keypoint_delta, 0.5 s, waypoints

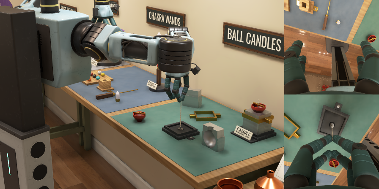R 121 506 1431, 0 100 0, -63 0 -78, 0, tips 19 -5 131, 19 9 132, -19 6 131, -19 -6 131. L -166 348 1759, 0 100 0, 73 0 -69, 112, tips 19 66 131, 19 -66 131, -19 -66 131, -19 66 131. Camera 643, 0 33 94, 100 1 0

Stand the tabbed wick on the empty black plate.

R500505500500499500500499500t500498500i500502500m500502500r500498500 L500500500500500500500500500
